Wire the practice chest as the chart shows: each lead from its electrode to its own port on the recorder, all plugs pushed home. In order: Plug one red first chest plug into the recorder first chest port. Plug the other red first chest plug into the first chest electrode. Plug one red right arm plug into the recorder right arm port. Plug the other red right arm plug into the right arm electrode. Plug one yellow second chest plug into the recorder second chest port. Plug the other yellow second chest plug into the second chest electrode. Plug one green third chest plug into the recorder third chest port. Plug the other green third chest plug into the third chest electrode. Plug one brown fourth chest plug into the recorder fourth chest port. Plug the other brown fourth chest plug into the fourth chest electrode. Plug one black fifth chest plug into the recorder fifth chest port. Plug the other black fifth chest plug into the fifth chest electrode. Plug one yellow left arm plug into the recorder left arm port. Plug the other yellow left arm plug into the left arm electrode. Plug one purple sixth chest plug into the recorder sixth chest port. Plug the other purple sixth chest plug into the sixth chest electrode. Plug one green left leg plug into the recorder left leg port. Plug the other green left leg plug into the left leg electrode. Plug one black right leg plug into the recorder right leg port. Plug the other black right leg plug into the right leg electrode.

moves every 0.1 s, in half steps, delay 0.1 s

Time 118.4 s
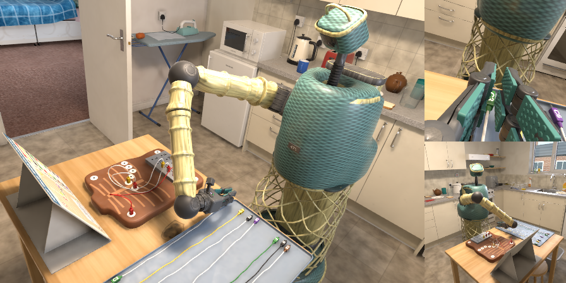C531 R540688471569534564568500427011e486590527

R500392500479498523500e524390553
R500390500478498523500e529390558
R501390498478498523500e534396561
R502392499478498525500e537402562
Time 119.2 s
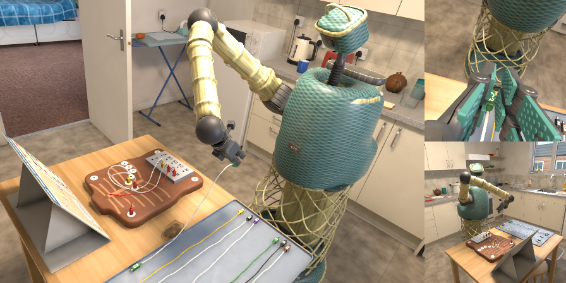C531 R540639471546577545570499429011e502547555

R498412499476496526500e545436562
R496414495474498526500e547442561
R491418490474498524500e544448558
R485422486476498524500e542456550
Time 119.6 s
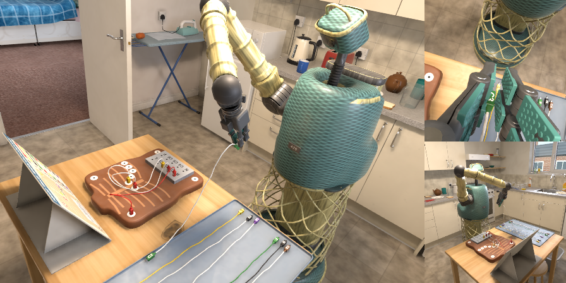C531 R539620470529591529572499430011e511534568

R476426476478498523500e535466536
R467430466479498521500e529474523
R456430457481500520500e526478511
R454434455480500518500e522482504
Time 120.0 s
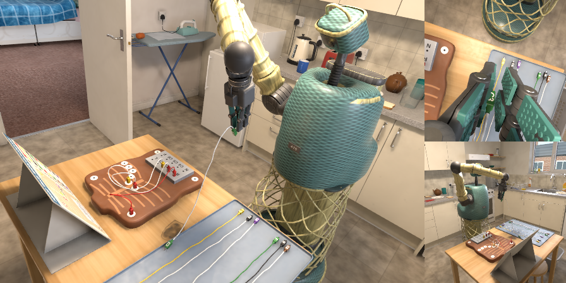C531 R533606464515598515573500431011e518528574

R459442458484500515500e519486501
R465450464487500514500e516490497
R474466474491500511500
R485482484493500506500
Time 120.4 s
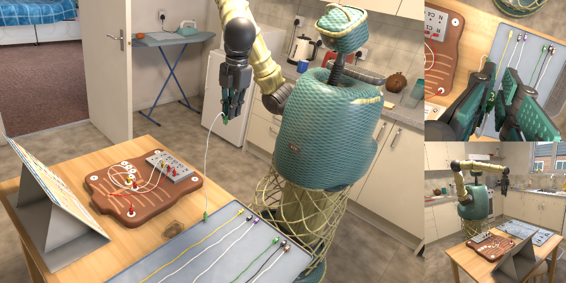C531 R524594456504600504573500431011e521526573

R494492493
hold
hold
hold
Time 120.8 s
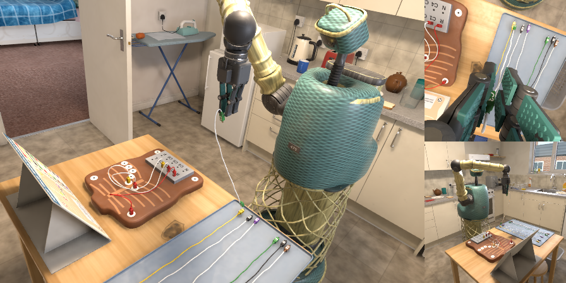C531 R523593455503600503573500431011e522525573

hold
hold
hold
hold
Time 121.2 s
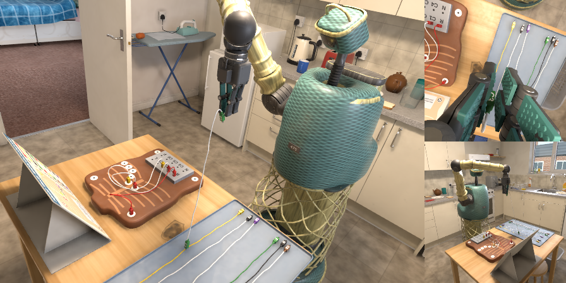C531 R523593455503600503573500431011e522525573

hold
R492500486
R478498469499500502500
R464498448
